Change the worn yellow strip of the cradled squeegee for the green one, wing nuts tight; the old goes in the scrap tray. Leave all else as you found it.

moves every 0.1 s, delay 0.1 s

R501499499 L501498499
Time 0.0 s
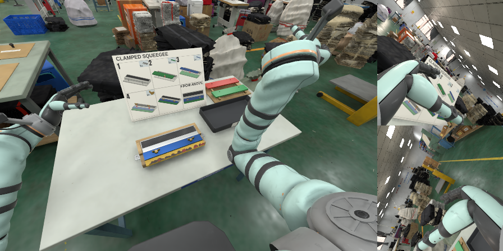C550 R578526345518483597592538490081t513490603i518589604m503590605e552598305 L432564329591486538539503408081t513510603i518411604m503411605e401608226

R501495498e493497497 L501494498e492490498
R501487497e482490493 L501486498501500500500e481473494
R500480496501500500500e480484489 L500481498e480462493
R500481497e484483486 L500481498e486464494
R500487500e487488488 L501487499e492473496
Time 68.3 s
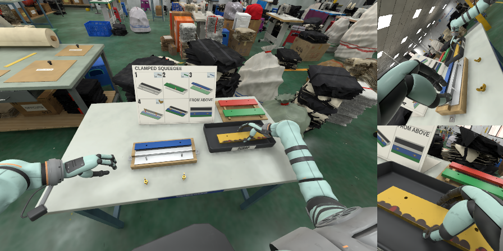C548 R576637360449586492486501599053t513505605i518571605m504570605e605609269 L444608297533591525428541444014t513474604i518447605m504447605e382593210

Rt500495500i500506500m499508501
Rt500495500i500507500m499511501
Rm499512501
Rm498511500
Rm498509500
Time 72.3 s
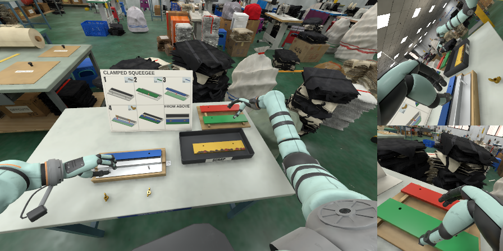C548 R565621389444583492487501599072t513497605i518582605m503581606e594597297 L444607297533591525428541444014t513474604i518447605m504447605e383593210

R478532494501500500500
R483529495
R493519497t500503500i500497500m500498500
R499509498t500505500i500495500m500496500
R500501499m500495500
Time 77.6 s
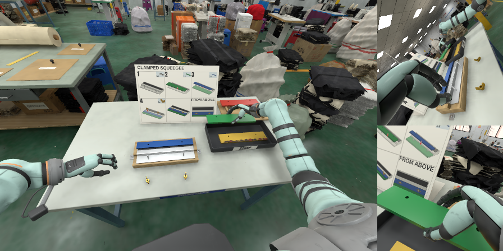C548 R561620375444582493487500599050t513507604i518570605m503570605e599604285 L444607297533591525428541444014t513474604i518447605m504447605e383593210

hold
hold
hold
hold
hold
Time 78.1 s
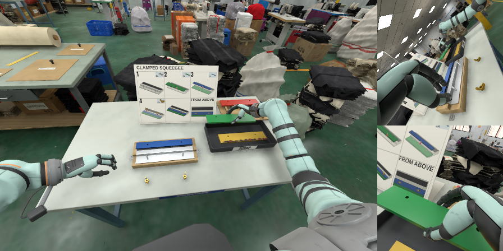C548 R560620375444582493487500599050t513507604i518570605m503570605e599604285 L444607297533591525428541444014t513474604i518447605m504447605e383593210

hold
R479497489
R457497480500500499500
R450497476e487513494
R450497476e484514496
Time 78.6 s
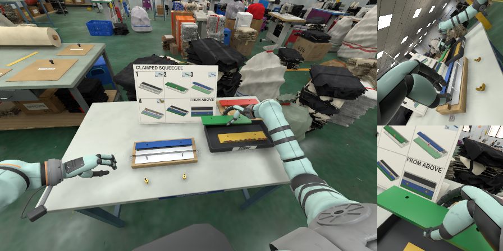C548 R551620371444583493487500599050t513507604i518570605m503570605e598606283 L444607297533591525428541444014t513474604i518447605m504447605e382593210

R450497477500499500500e483512498
R450498477e480511500
R451497477e478511501
R451497477500499500500e475510502
R451497477499499499500e473510503
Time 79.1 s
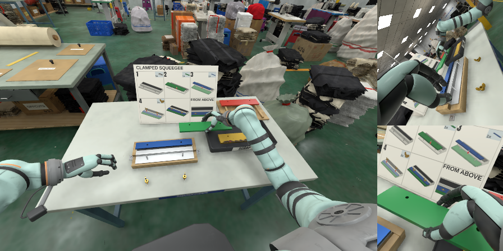C548 R524619358445583492487500599050t513507604i518570605m503570605e588613281 L444607297533591525428541444014t513474604i518447605m504447605e382593210

R451497477
R451498477
R450497477500499500500
R451497477
R454499478
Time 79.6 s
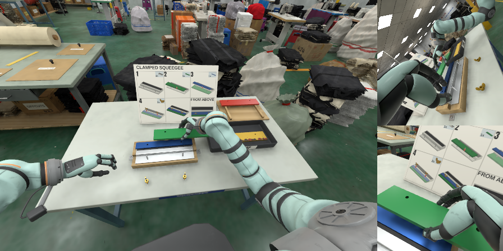C548 R496619346446584491486501599050t513507604i518570605m503570605e572618282 L444607297533591525428541444014t513474604i518447605m504447605e383593210

R465507483
R479514489500500499500
R491515494
R499512498t500509500i499494500m500497500
R502506500t500503500i500498500m500499500
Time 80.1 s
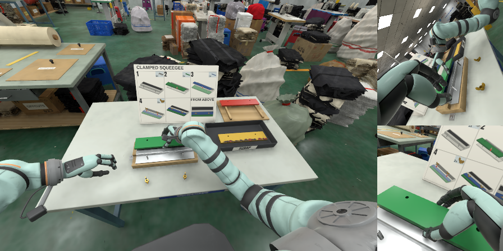C548 R480624338447585491486501599050t513507604i518570605m503570605e561621280 L444607297533591525428541444014t513474604i518447605m504447605e383593210

R502501500t500499500i500501500m500501500
R501499499t500499500m500501500
Rt500498500i500502500m500502500
Rt500498500i500503500m500503500
Rt500495500i500507500m500506500
hold
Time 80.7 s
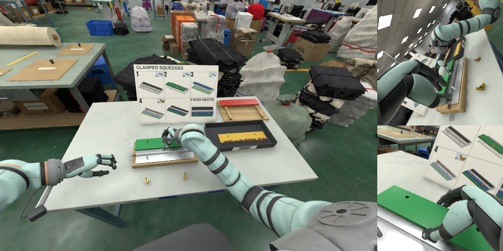C548 R480626338447584491486501599055t513505605i518572605m503573605e562621279 L444607297533591525428541444014t513474604i518447605m504447605e383593210

Rm500504500
hold
hold
hold
R501488500
R503480500t500502500i500496500m500497500 L501499501499498500500
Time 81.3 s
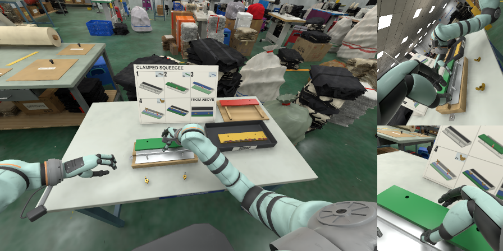C548 R480626338447584491486502599065t513501605i518578605m503578605e562621279 L444607297533591525428541444014t513474604i518447605m504447605e383593210

R512484500500501499500t500508500i500490500m500492500 L503500509495490498500
R522493502499503496500t500512500i500487500m500488500 L505501517490481497500
R526497502499504495500t500511500i500487500m500488500 L506502520488477496500
R527497503499504495500t500511500i500488500m500488500 L505502521488476496500e508507521
R527498503499504495500t500510500i500488500m500488500 L505502521488476496500e511510523
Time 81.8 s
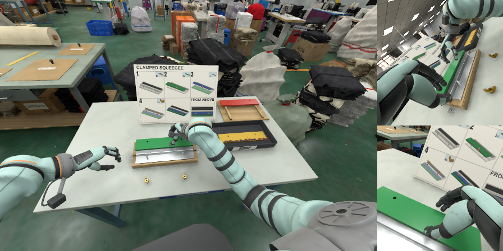C548 R489620340451587493490503599041t513511605i518564605m503566605e563620280 L445609304531593520449534421014t513474604i518447605m504447605e383593215

R527498502499504495500t500510500i500490500m500489500 L505502521488476497500e513509526
R526498502499504495500t500510500i500496500m500495500 L505502521488476497500
R526498502499504495500t500504500i500497500m500496500 L505502521488476496500
R526500502499503495500t500504500 L504502521488476496500
R526500502499503495500t500503499i500497499m500497499 L504503522488476497500
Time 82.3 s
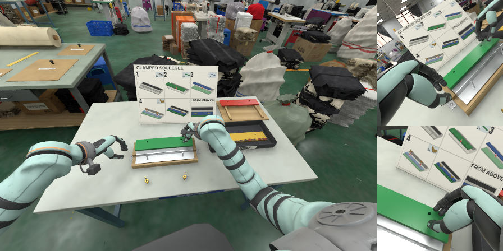C548 R504621341459591494498505600018t513523605i518554605m503554606e569620279 L447611316532594511491515401014t513474604i518447605m504447605e390598229

R526499502499504495500t500502500i500499500m500499500 L504505524488476497500
R524500502500504495500 L502508526488477497500
R516504501500502497500 L496517528492483498500
R506508500 L492526527496490499500
R501510499 L493526517
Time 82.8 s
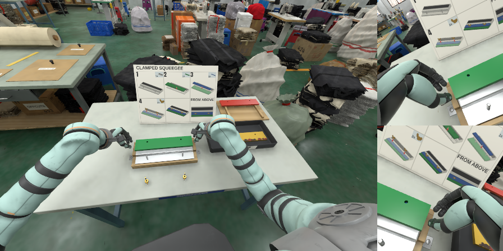C548 R515623343465594495504506600014t513525605i518552605m503553605e575620278 L447618330534594505529494404014t513474604i518447605m504447605e398598245

R501509499 L497521505500499500500
R501504499 L499512499
R500500499
R500499499
hold
hold
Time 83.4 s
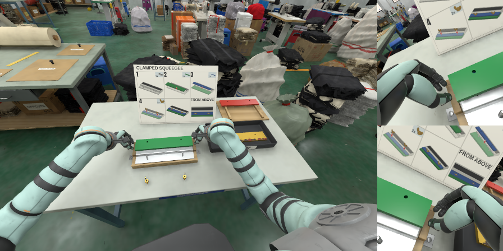C548 R515626343465594495503506600014t513525605i518552605m503553605e576620276 L445626333534594505531494405014t513474604i518447605m504447605e401601245

R499498499500501499500 L501499499
R498498499 L502499500500500501500
R497498498 L503499500
R496498498 L504498500
R495498499 L505498500
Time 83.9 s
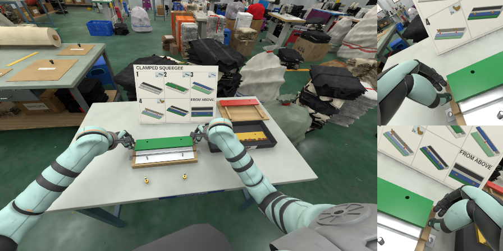C548 R514626343466594495504507600014t513525605i518552605m503553605e575620276 L446626333534594505531494405014t513474604i518447605m504447605e402601246

R495499499 L505498500
hold
R498498498t501501500
R498496498 L502496499i501501500
R498493498t502500500 L502493499t502500501
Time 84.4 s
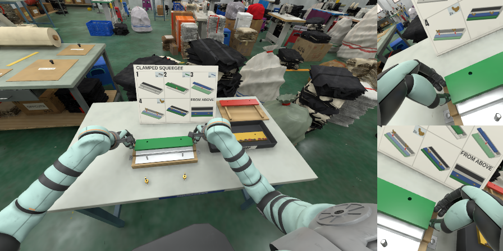C548 R513626343467594496505506600014t511526605i517553605m503553605e574621276 L447626334533594505531494405014t511474604i517447605m504447605e403601247

R498492498 L503491499
R498492498 L503491498
R498494499t503500500 Lt503501500
L502497499
Ri501499500 L502498499500500499500i501502499
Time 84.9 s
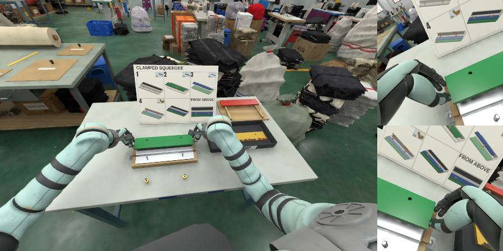C548 R513623343467594496505506600014t511526604i517553605m503553605e573620277 L447623333533594505531494405014t512473605i517447606m504447605e402600247

Lt503501500
R499498496t504500500 L503498497
R500498486 L505498487t504501500
R502498476499500500500t504499500i501498500 L507499476i501502500
R502498470 L507499471499500499500
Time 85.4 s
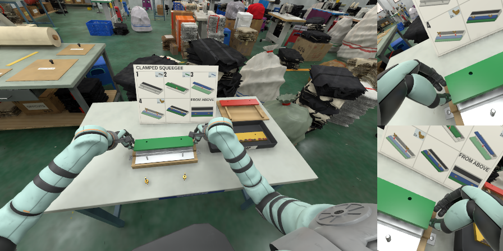C548 R514623339467594496505506600014t512527604i518553606m503553605e573621276 L448623330533594505532494405015t512474604i518447605m504447605e402600245

R502499470498499500500e504506484 L507499471498501499500
R501500473 L507500473
R501501477 L507501478
R500501485t504500500 L506501487499500499500t504500501
R498500494499500501500i501499499 L504500494
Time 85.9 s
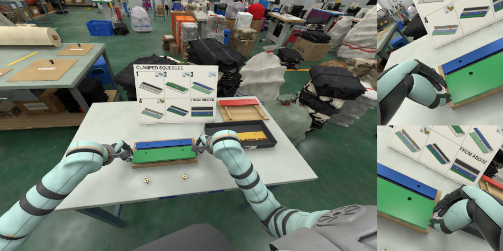C548 R516623326467594494505508600014t512526604i518553606m503553605e575624267 L450624317533594504531492405015t512475604i518448605m504447605e399603237

Rt504500500
hold
Rt505500501 Lt505500500
Ri501498500 L504498499
R498500498
R497501498499500501500i500498500 L503500500499501500500
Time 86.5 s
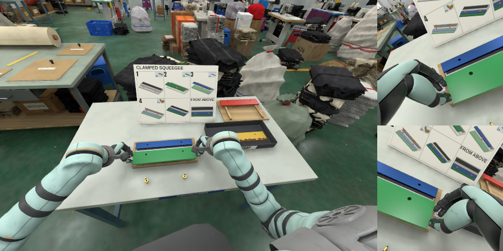C548 R516624326467594493505509599014t512526605i518553605m503553605e575624266 L450624316533594503532492406014t512474605i518447605m504447605e399604237

Rt505499500
R497500499i500498499
L504500499
R498501498 L504501498
R498502498 L504501498
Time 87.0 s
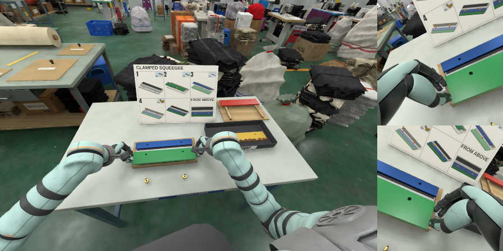C548 R516625326467594493505510599014t512526604i518553605m503553605e575624265 L450625317533594502531491405014t512474605i518447605m504447605e399603237

R498502499t506500500 L503501499t505500499
L503501499
Lt506499499
hold
Rt507499500 Lt502500500i500502499
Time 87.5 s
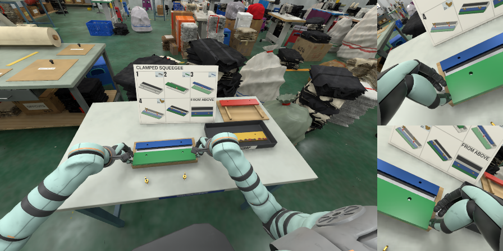C548 R516626326467594493505510599014t512526604i518553605m503553605e576624265 L450626317533594502531491405014t513474604i518447605m504447605e399604237

R498499498i501498500 Lt501501500
R498502498 L503502499t500501500i500501499
R498506498 L503506499i500501500
R498507498t507500500i500499500 L504508499
R498508499t506501500 L503508499
R498508499 L503508498
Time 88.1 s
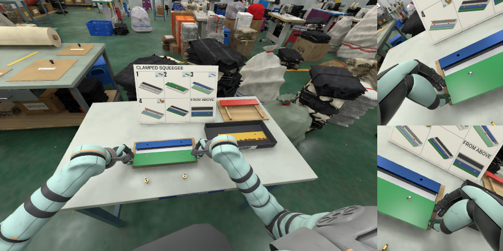C548 R516629326467594493505509599014t513525604i518551605m503553605e578624264 L450629317533594502531491405014t511474603i517447605m504447605e399605236

R499507499 L502508499
R501504499t507500501i500501501 L500505499
R504501499 L497501498
R507499500i500501500 L493499497
R509499500t503500501 L491499497t501500501
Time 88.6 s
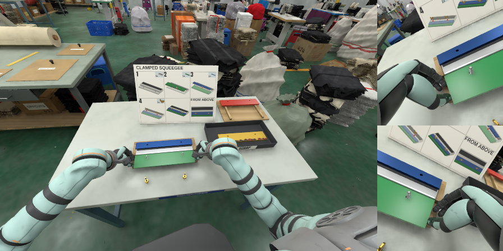C548 R517632326466594493505510599014t517526605i518552606m503553605e580624262 L449632316534594502531491405014t512474604i518448605m504447605e399606234

R507499500t498500500 L494499498
Rt495500500 Lt500501501i500499500
Rt495500499 Lt500499500
Rt496500499
R500497500t498504500i500498500m500497500 L500497500t500497500i500502500m500501500
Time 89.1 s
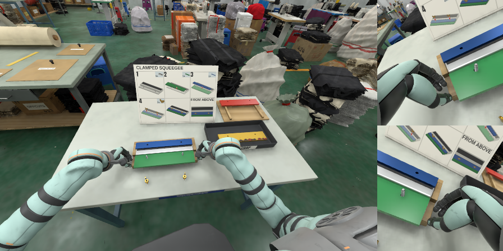C548 R519632326466594493505510599013t514526605i518552605m503553605e582623262 L447632316534594502531491405015t513475604i518447605m504447605e398605233

R498488506t499502500i500499500m500499500 L499488507500499500500t500499500i500501500m500499500
R496479515500501500500 L498479516500498500500t500499500m499500500
R494483526500503500500t500501500i500499500m500499500 L498483527500496499500t500497500i500503500m500504500
R493493533500504500500t500502500 L498493534500495499500t500499500i500501500m500500501
R493502530500504500500i500498500m500498500 L498502530500496500500t500499500i500501500m500501500
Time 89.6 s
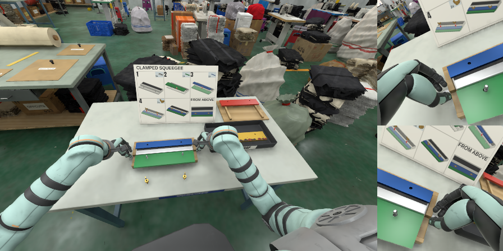C548 R517626335466594493508510599010t513529605i518551605m503551606e577623269 L446626325534594503535490407010t513472604i518449605m503449605e399602240

R495507522501503500500e497495515 L499507521501497500500t500499500i500501500
R497505511m500498500 L500505511501498500500m500501500
Rm500499500 Li500501500
Lt500499500
Li500501500m500502500
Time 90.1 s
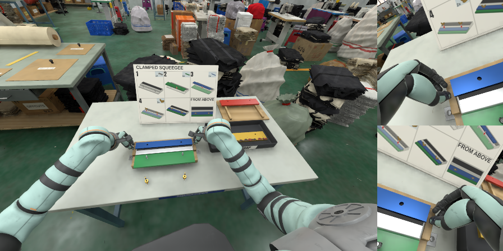C548 R515628343466594495511510599006t513530605i518549605m503549606e574621276 L445628333534594504538490408008t513471604i518451605m503449605e403602246

Lt500499500m500501500
Lm500502500
Lm500501500
L499499499
R500499499
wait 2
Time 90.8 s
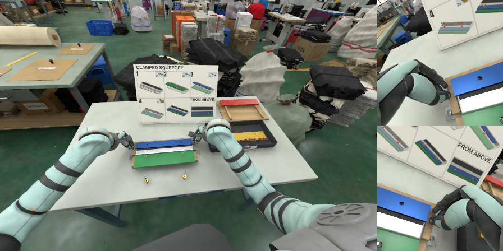C548 R515628343466594495511509599006t513530605i518549605m503549606e574621276 L445629333534594504538490408006t513470604i518452605m503451605e403602246

hold
L502498499
R499497499500501500500 L503497499501500500500
R498497499 L504497499
R496498498 L505498499
R496499498 L505498500
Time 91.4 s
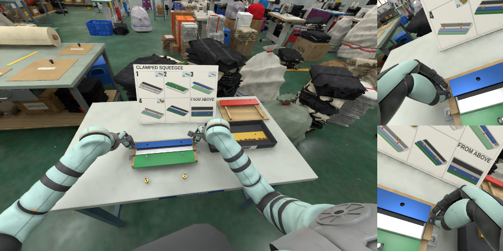C548 R514628343466594495512510599006t513530605i518549605m503549606e574621276 L446628333534594505538491408006t513470604i518452605m503451605e404602246

R496499499 L504498500
Ri500499500 L503499499
R497498498t501499500 L502498499t501501500
R498496498 L501496499
R498493499i500499500 L501493499
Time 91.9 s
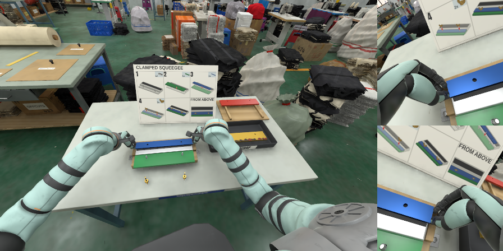C548 R513628343466594495512509599005t512531605i518549605m503549606e572621276 L447628334534594505539491408005t512469604i517451605m503451605e404602247

R498489499 L501489499
R498487498t502499500 L501487499t502502501
R499490498 L502491499
Rt503499500 Lt503502501i501500500
hold
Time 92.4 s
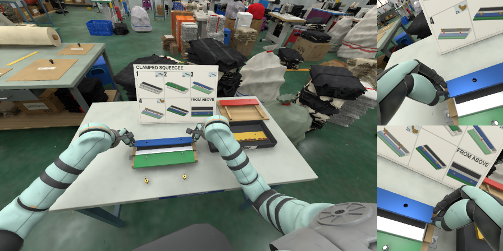C548 R513624343466594495512510599006t512530604i518549606m503549606e571621277 L447624334534594505539491408006t511470604i517451605m503451605e404601248

hold
R499498489 L503498489t503502501
R501499479t504499501 L504498478
R501498474501499501500 L505498474t503502501
R501498474 L505498474500500500500
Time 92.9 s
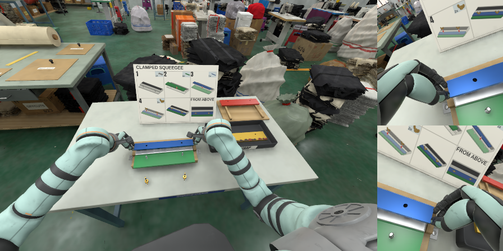C548 R514624337466594495512509599006t512530604i518548606m503549606e571622274 L448624328534594505539491408006t512470605i518451605m503451605e403602245

R501500477 L505500477t504502500i500501500
R501502481i500500499 L505501481500500500500
R500501488t505498500 L504500488
L503499495
Ri500499500 Lt504502501
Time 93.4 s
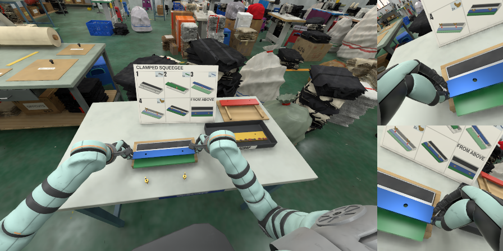C548 R515625329466594496512509599006t512530604i518549605m503549606e573624266 L449624319533594506539492408006t512470604i518452605m503451605e401605239

Ri500498500
L502499499
R498499498500500500500i500499500 L502501498t505502501
Rt506499501 L502502498500500499500
R498499498500500500500 L502501499
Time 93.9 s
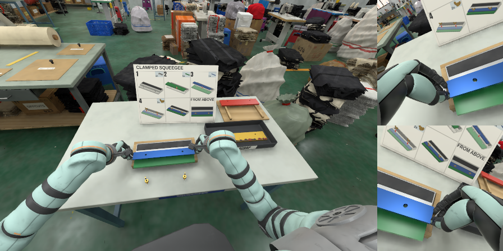C548 R515625328466594496511509599006t512530604i517548605m503549606e573624266 L449625319533594506539492408006t512470605i518452605m503451605e401605238

Ri501500500
R498500499500500500500e502498502 L502500499
R498502499e503498502 L503501499t506503500i500500499
R499502498t506498501 L503502499
R499502498 L503502499
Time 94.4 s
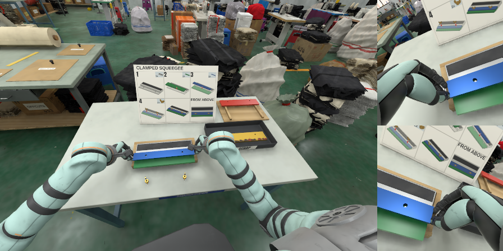C548 R515626329467594496512509599006t512530604i518549605m503549606e574624267 L449626319534594506539491408006t512470604i518452605m503451605e401605238

Rt506498501
L502499499t504501501
Lt502500500i500499500
Rt506498500i499500500 Lt501500500
R498499498 L503499499t501500500
R498502498 L502502499
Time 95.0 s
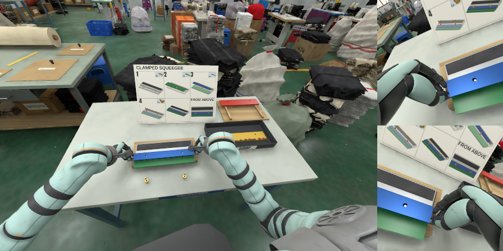C548 R515627329467594496512509599006t513530605i518549605m503549606e575624266 L449627319534594506539491408006t511469604i518451605m503451605e401605237

R498506499t506498500 L502506499
R498507499 L502507499
R499506499 L501507499
R501503499 L499504498
R504502500 L496502498
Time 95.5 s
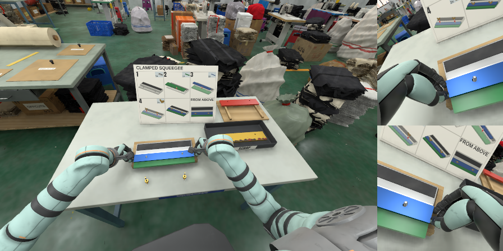C548 R515630329467594496511509599006t514530604i517549605m503549606e576624265 L449630319534594506539492408005t511469604i518451604m503451605e401607236

R507501501t504498501 L492501498
R508500500 L490499498
R506499499t497501500
Rt495502500
L500498499
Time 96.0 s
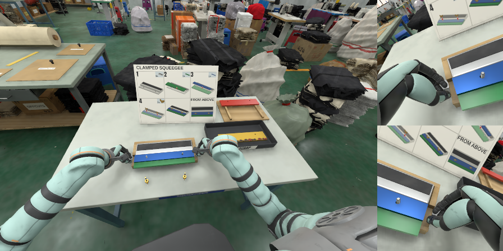C548 R518631329466594495511509599008t517528605i517549605m503549606e580624264 L446631318534594506539491408006t513469604i518451605m503451605e400606234

hold
R499497499500499500500t499498500i500503500m500503500 L500497499500501500500
R498490497501494499500t499492500i500508500m500508500 L503490497501506501500t500503500i500498501m500498500
R496485493503487498500t499490500i500510500m500510500 L506484495502511503500t500507501i500494501m500493500
R493488489504479497500m500507500 L510487491502518504500t500510501i500492501m500491500
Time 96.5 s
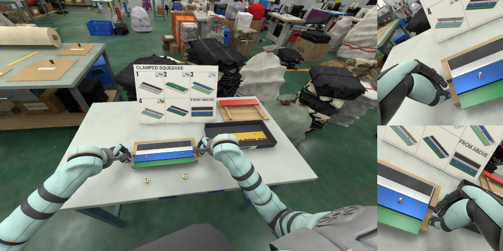C548 R518628328468594494505508600014t513526605i517553605m503553605e580623265 L447628318533594504533493406008t513471604i518450605m503451605e399605234

R492495486505473496500 L513494488503525505500t500508500i500493500m500492500
R491498484505470496500 L514498488504528506500
R490498484505468496500 L514499487504528506500
R489499484506468496500 L514498487504528506500
R490499484506468497500 L514499487504529506500
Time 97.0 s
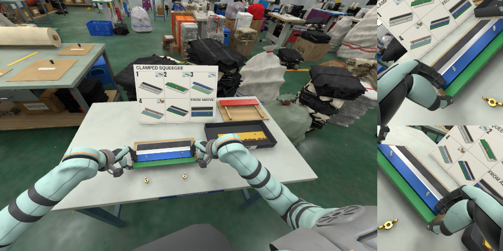C548 R513626320480597490454499589026t512520605i517559605m503558606e589618270 L453626312523597497487500401025t513479604i518442605m503442605e394600234

R490498484505468497500 L515499487504529506500
R490498484505469496500 L515498486504529506500
R489499483506469496500 L515498486503529506500
R489499483506468496500e500491517 L515498487503528506500e501495509
R490498483505468496500e497492518 L515499486504528505500
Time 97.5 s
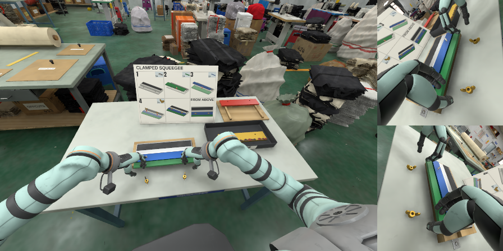C548 R508627312493600494412497547026t512520605i517559605m503558606e595612278 L461626305508600496437502422025t513480604i518442605m503441605e391595237

R491500484505470496500e495493517 L514501486504528505500
R493510487504476497500e494499508 L510510490502521504500
R495518491502484498500 L506517494501512503500
R497513495501492499500 L503513496501506501500
hold
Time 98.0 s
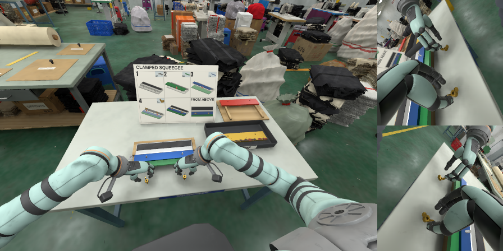C548 R504632305500600500400500506026t512520605i517559605m503558606e593610283 L466631300500600500413500451025t513480604i518442605m503441605e393596240

hold
L500499499
R501500499 L500500499
R501506499 L501506499500499501500
R500511499 L501511499
R500512498 L501512499
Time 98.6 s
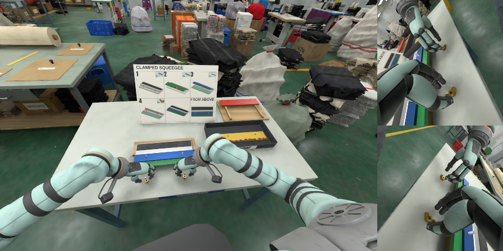C548 R504633305500600500400500505026t512520605i517559605m503558606e592611282 L466633300500600500413500451025t513480604i518442605m503441605e394597239

R500510499t500505500i500498500m500497500 L500510499t500497500i500503500m500503500
R500506499t500508500i500495500m500494500 L500506499500499500500t500495500i500505500m500505500
Li500505500m500505500
Rt500507500i500495500m500494500 L500499499500500500500t500496500i500505500m500505500
Rt500507499i500495500m500494499 Lt500497500i500505500m500505500
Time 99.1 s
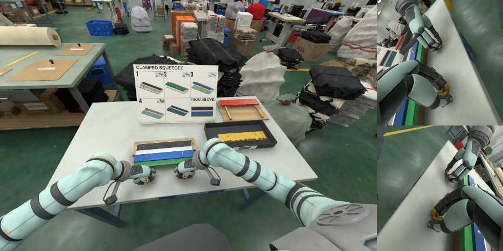C548 R504638305500600500400500505017t512525605i517555605m503554606e592612279 L466638300500600500413500450018t513476604i518446605m503445605e395599238

Rt500507499i500495500m500494499 Lt500497500i500505500m500505500
Rt500507499i500495500m500494500 Lt500497500i500505500m500505500
Rt501503499i500499500m501500500 Lt500496500i500506500m500506500
Rt501507498i500497499m500500499 Lt500501500i500506500m500504500
Rt501509497i500496498m500499498 Lt500497499i500503499m500501499
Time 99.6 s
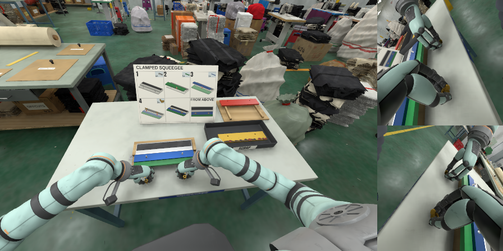C548 R504638305500600500400500505008t512529605i517551606m503548606e592612279 L466638300500600500413500451009t513473605i518451606m503452606e395599238

Ri500495498m500497498 Lt501492497i499503497m500501498
Li499502498
Rt500505498i500497499m501497499 Lt500493498m500502499
Lt500495499m500503499
Li500504499
